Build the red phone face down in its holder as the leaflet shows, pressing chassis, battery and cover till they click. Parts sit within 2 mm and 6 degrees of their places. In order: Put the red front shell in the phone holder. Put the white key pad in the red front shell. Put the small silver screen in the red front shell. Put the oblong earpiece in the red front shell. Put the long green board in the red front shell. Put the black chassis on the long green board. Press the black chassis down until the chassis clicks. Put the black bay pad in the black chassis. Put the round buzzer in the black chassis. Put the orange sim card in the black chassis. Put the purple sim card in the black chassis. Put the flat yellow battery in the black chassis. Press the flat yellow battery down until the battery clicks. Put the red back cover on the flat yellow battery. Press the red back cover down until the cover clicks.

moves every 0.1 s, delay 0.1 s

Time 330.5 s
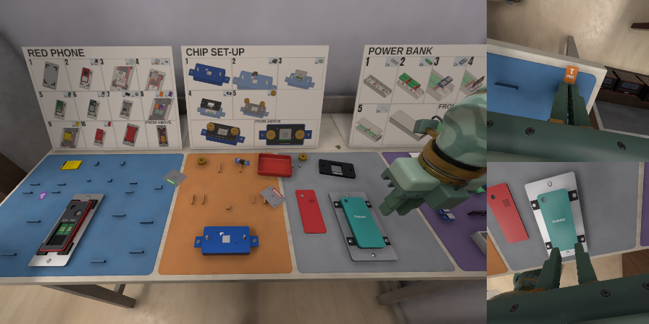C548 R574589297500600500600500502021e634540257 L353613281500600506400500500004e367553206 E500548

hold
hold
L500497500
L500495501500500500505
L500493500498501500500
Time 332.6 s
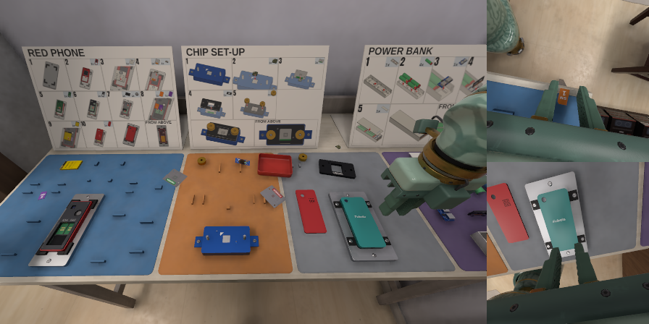C548 R574589297500600500600500502021e634540257 L353609271500594466400501501028e363544219 E500548

L502509499
L502509500
L501507500
hold
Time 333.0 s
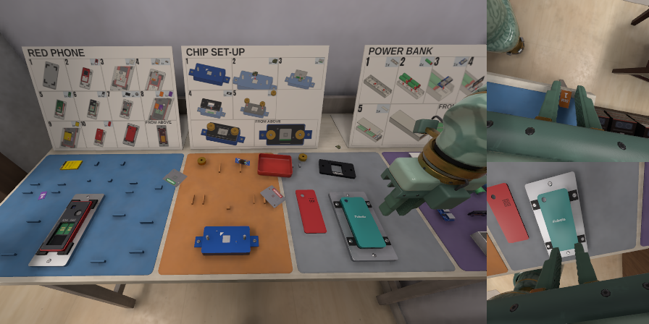C548 R574589297500600500600500502021e634540257 L353613271501594466400500500022e363544219 E500548

hold
hold
L500502500500500500497
hold
hold
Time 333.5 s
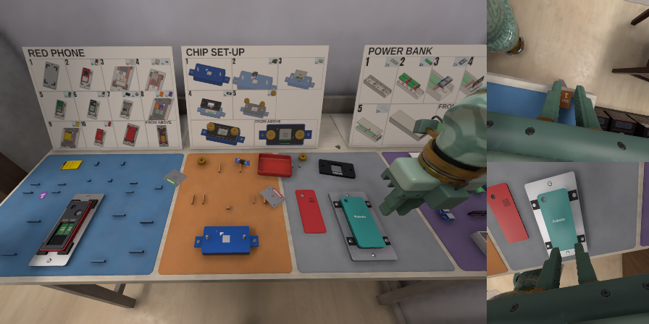C548 R574589297500600500600500502021e634540257 L353613271500594466400500500019e363544220 E500548

L500502499500500500497
hold
L499502499500500500497
L499498499e501503498
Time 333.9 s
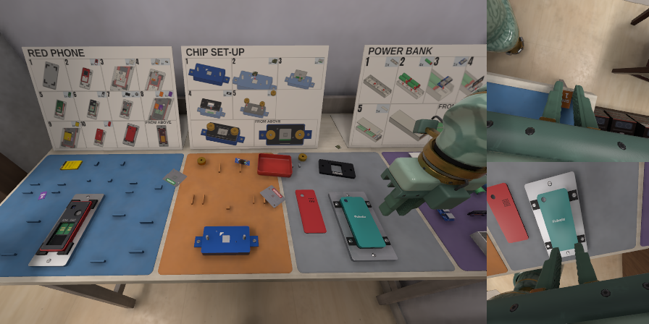C548 R574589297500600500600500502021e634540257 L353613271500594466400500500015e363544220 E500548

L499490499e501503496
L500484500
L500484500
L500490499
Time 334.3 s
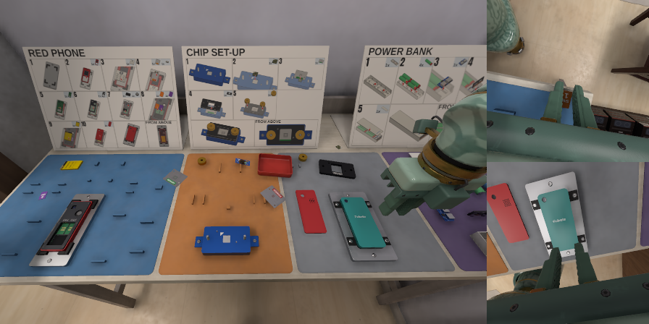C548 R574589297500600500600500502021e634540257 L353609271500594466400500500015e363545219 E500548

hold
L500499500
hold
hold
L501487500
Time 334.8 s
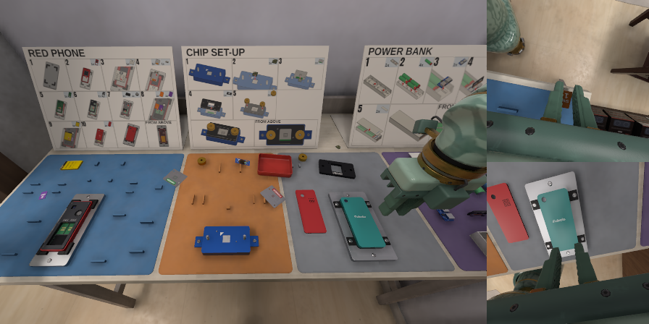C548 R574589297500600500600500502021e634540257 L353607271500594466400500500015e363544218 E500548

L504475502
L516473508
L529478515
L539487520500499500500
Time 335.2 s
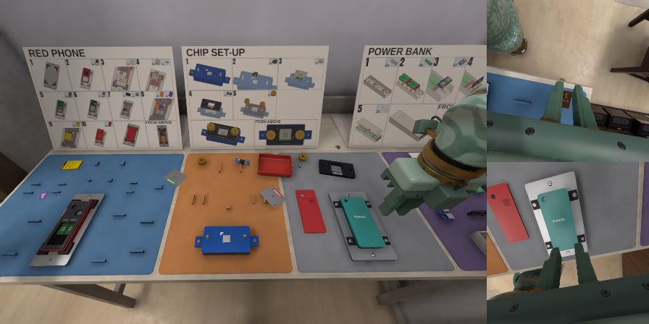C548 R574589297500600500600500502021e634540257 L358598273500594466400500500015e363543219 E500548

L543495522
L544499523
L545500523
L545500523
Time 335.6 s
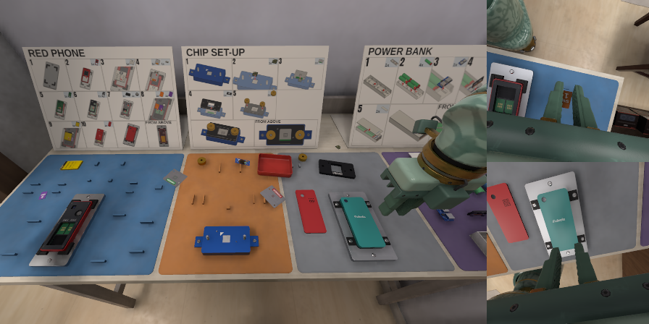C548 R574589297500600500600500502021e634540257 L376596283500594466400499499015e363541228 E500548

L544501523
L540506521501500500500
L535512517
L522516511
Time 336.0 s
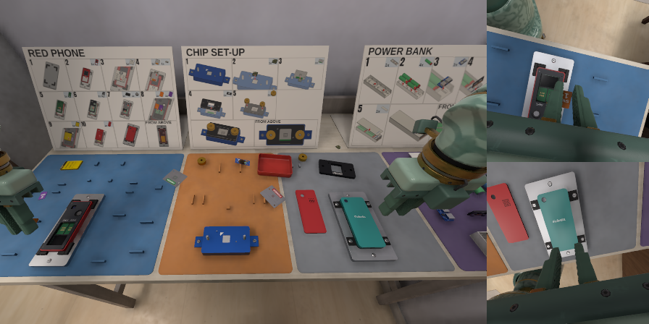C548 R574589297500600500600500502021e634540257 L393597292499594466400499499015e364540242 E500548

L510517505e502500510
L502511501
hold
hold
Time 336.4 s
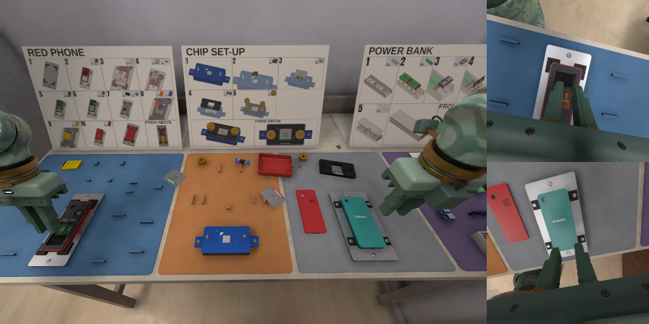C548 R574589296500600500600500502021e634540257 L398603294500594466400499499015e365540248 E500548

hold
L499506499
L498511499
L498511499
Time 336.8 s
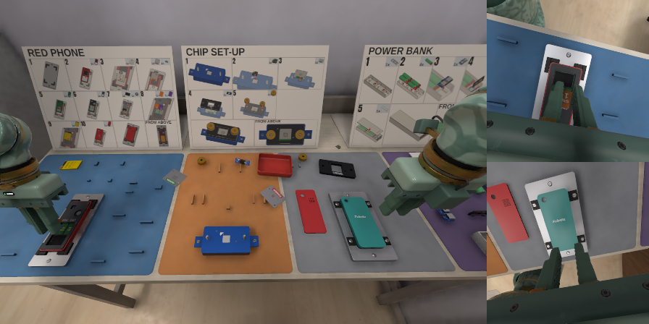C548 R574589296500600500600500502021e634540257 L397604294500594466400499499015e365540248 E500548

L499508500
L500504500
hold
L500500499501501499500
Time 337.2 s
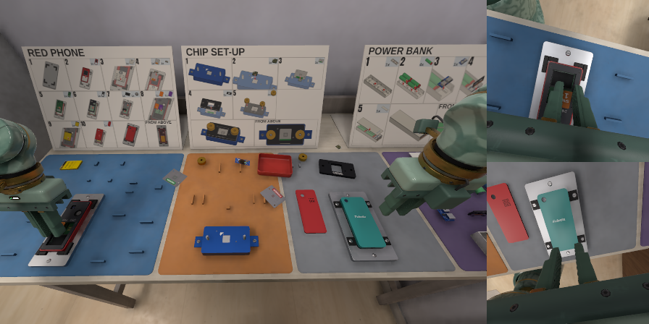C548 R574589297500600500600500502021e634540257 L397607294500594466400499499015e365541248 E500548

hold
L500500499500500500500
hold
hold
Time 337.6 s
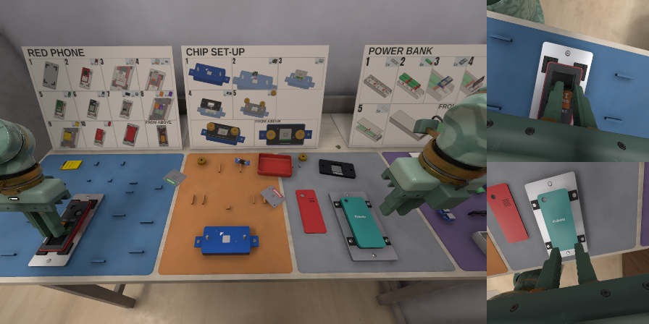C548 R574589296500600500600500502021e634540257 L397607294500594467400500500015e365541248 E500548

hold
L501500500
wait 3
L500500500500500500505
hold
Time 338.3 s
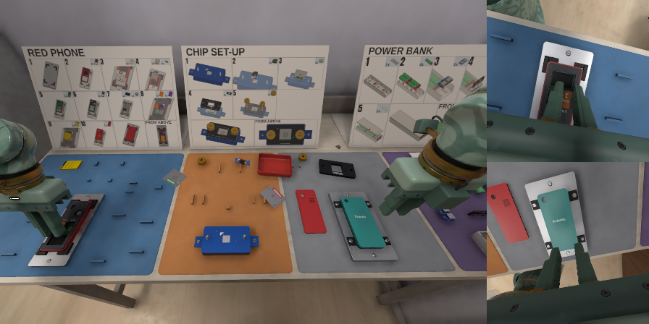C548 R574589296500600500600500502021e634540257 L397607294500594467400500500015e365541248 E500548

hold
hold
L500497499
L500493500501500500500
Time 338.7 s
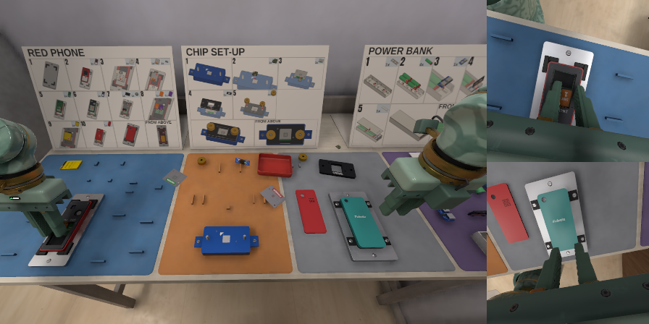C548 R574589296500600500600500502021e634540257 L397607294500594467400500500020e365541248 E500548

L500492501504500500500
L500495502508500500500
L500497502511500500503
L500498503514500500500
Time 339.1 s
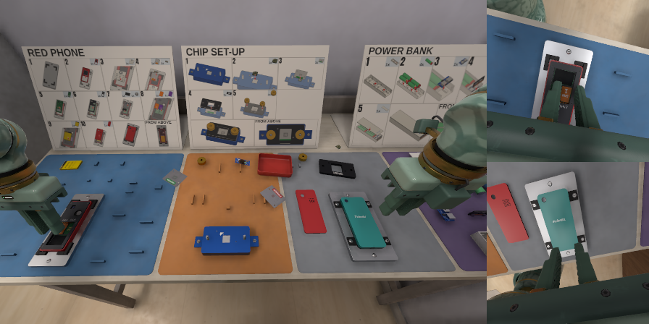C548 R574589296500600500600500502021e634540257 L397605294500597474400500499020e365541245 E500548

L500498503515500500500
L500498503514500499500
L500499502511500499500
L500499502508500500500
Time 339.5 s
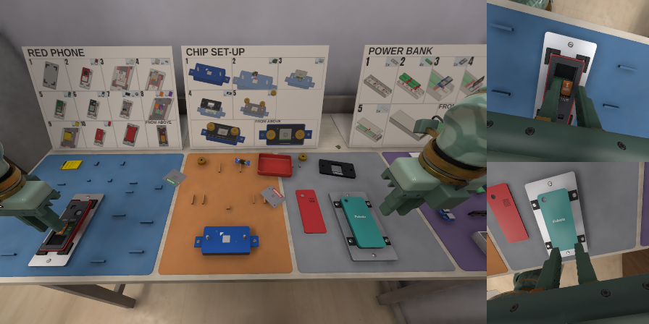C548 R574589297500600500600500502021e634540257 L397604296500600494400500499023e363541236 E500548

L500499501505500500500
hold
hold
hold
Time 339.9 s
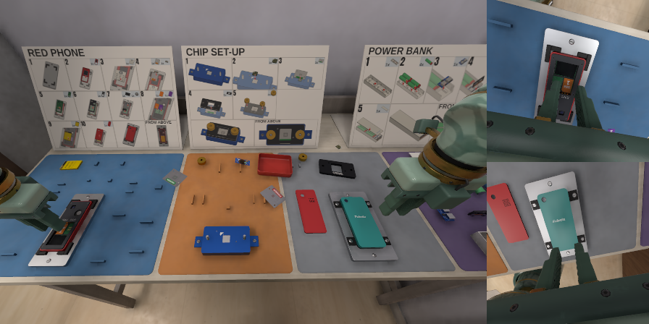C548 R574589296500600500600500502021e634540257 L397604296500600500400500499023e363541232 E500548

L494494506500498500503
L486489514501496500506
L477492523501494500500
L470498530501493501503
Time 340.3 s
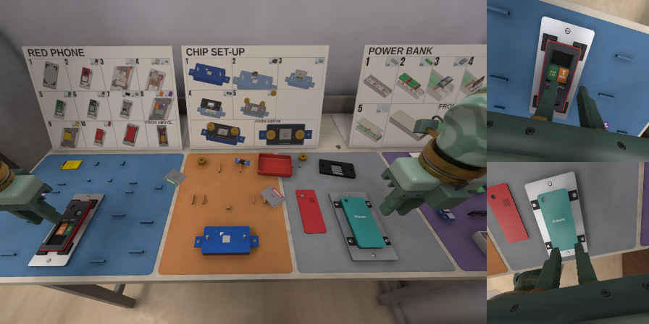C548 R574589297500600500600500502021e634540257 L393601300500600501400500495029e363540233 E500548

L466500534502491501500
L465500534502491501500
L465500534502491501500
L466500534503491501500
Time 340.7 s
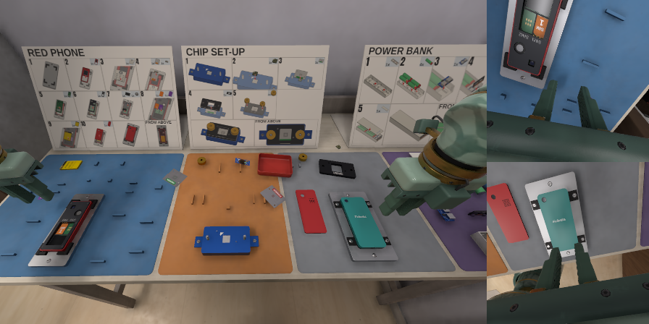C548 R574589296500600500600500502021e634540257 L379601314500600502401500483032e364540241 E500548

L467502533503491501500
L470505529503491501500
L480510519e505499517
L490513509501498501500
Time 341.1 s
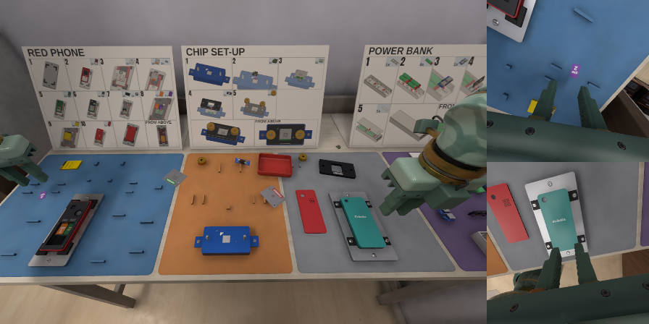C548 R574589296500600500600500502021e634540257 L366603327499600505404501471032e366541251 E500548

L497509503
hold
hold
L500500499
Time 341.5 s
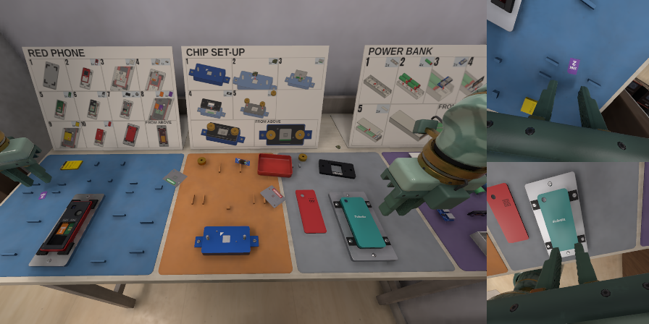C548 R574589297500600500600500502021e634540257 L365606329499600506405500470032e367541254 E500548

L500501499500500500480
L499505500
L498509500500499500480
L497511500
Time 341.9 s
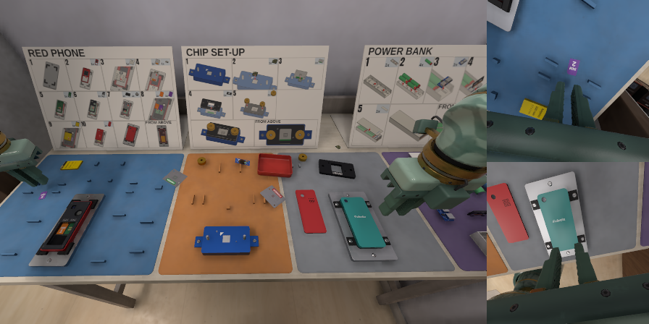C548 R574589297500600500600500502021e634540257 L364608329499600506405500470003e367541254 E500548

L498510500
L500508500
L500507500
L500505500
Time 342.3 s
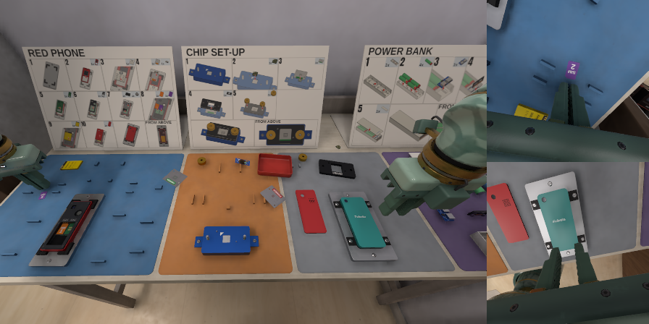C548 R574589297500600500600500502021e634540257 L364612329499600506405500469003e367543254 E500548

L500504499
hold
L500503499500499500500
hold
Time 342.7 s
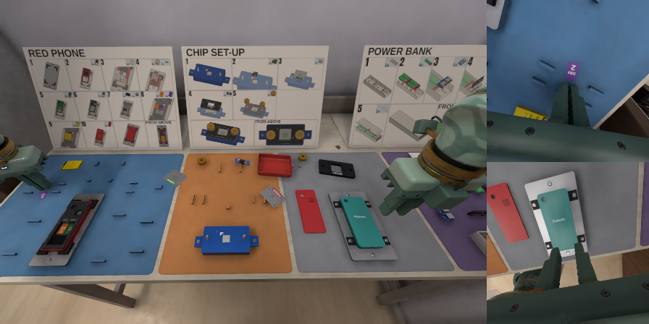C548 R574589297500600500600500502021e634540257 L364613329498600506405500469003e367543255 E500548

hold
hold
L500502499
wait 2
L501502498
L501501497
L501502496500501500500
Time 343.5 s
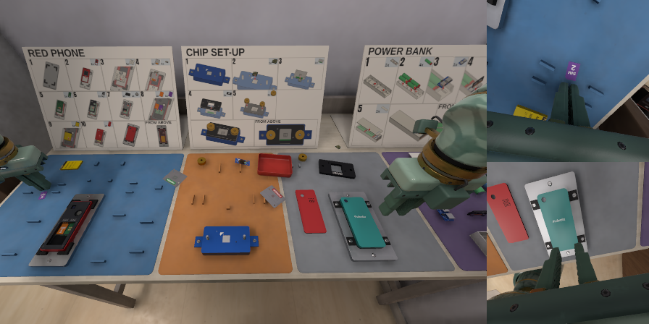C548 R574589297500600500600500502021e634540257 L364613329498600506405500469003e367543254 E500548

L502502496500504500500
L502501496499507500500
L503502496499508500500
L503502496499509500500
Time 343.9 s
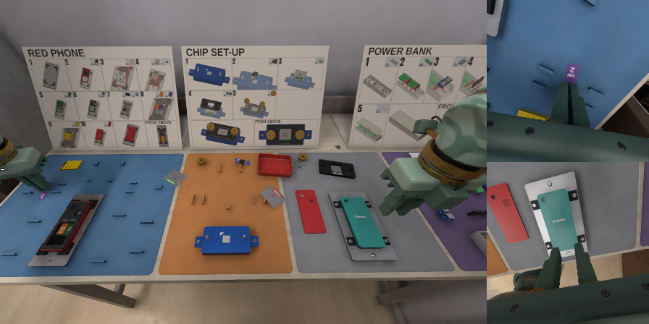C548 R574589297500600500600500502021e634540257 L364613328498600506403500475003e367543253 E500548

L503502496499509500500
L503502496500509500500
L502502497500509500500
L501502497500509499500
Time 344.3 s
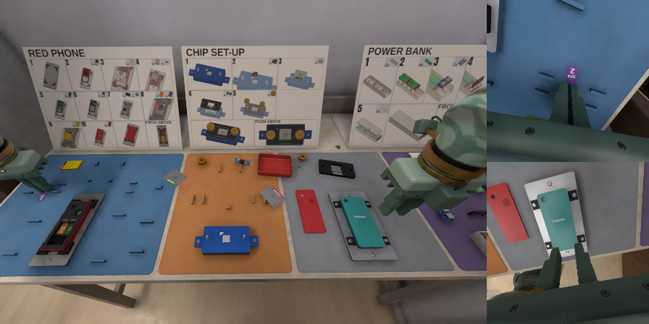C548 R574589297500600500600500502021e634540257 L365613327499600506401500488003e367543253 E500548

L501502497500508499500
L501501497500506500500
L501501496500504500500
L501502496
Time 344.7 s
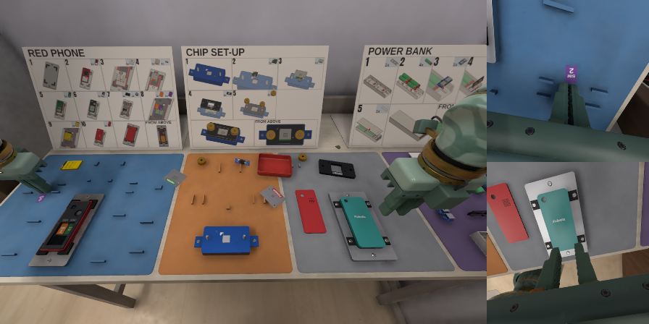C548 R574589297500600500600500502021e634540257 L366613326500600506400500498003e366543252 E500548

L500502497
L500501496499500500500
L500502495
L500502494
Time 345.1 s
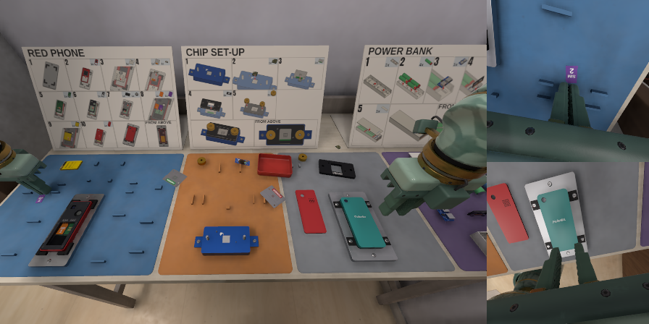C548 R574589297500600500600500502021e634540257 L366613325500600506400500499003e366543251 E500548

L500501495
L500501496
L500502496
L500501496
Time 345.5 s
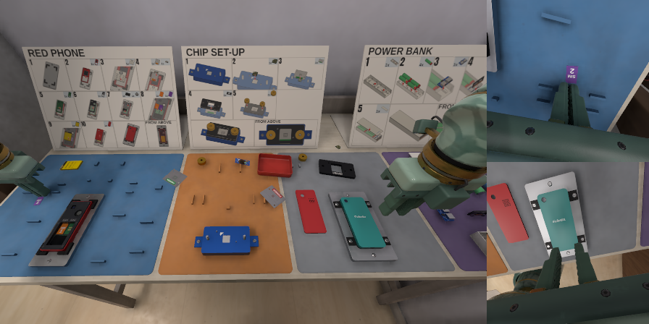C548 R574589297500600500600500502021e634540257 L366613324500600506400500499003e366543249 E500548

L500501496
L499502496
L500502496500501500500
L500501496500503500500
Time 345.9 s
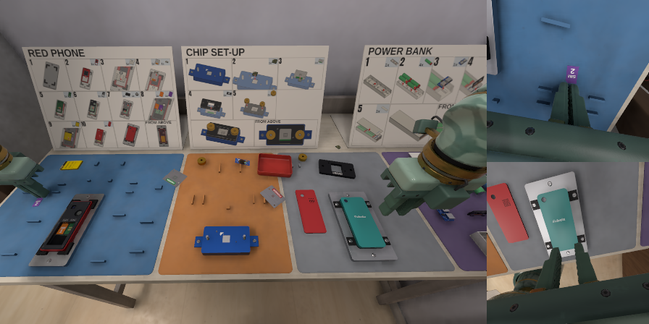C548 R574589297500600500600500502021e634540257 L366613323500600507400500499003e365543248 E500548

L501501496499506500500
L501502496499508500500
L501502496500509500500
L501501496500508500500
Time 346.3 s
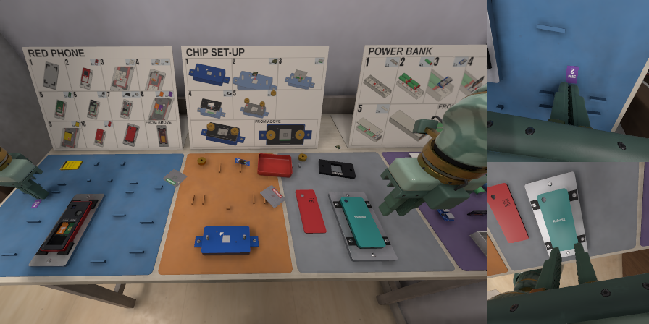C548 R574589297500600500600500502021e634540257 L367613322501600506400500508003e365543247 E500548

L501501496499507500500
L500501497500506500500
L500501497500503500500
L500501497
